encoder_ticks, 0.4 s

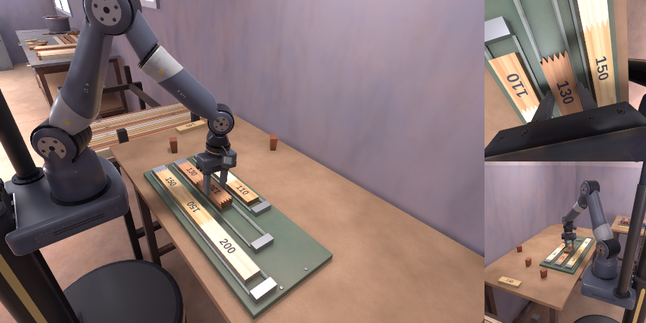R joints 33 38 97 -5 51 60, 386 -228 59, -12 -1 -99, -99 -1 12, 45. Torso joints 526. Base. Camera 45 -805 590, 51 66 -54, 80 -60 2
2420,2478,3147,1987,2630,2736,45,526,0,0,2048

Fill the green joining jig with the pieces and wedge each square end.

2404,2492,3167,1984,2596,2756,35,526,0,0,2048
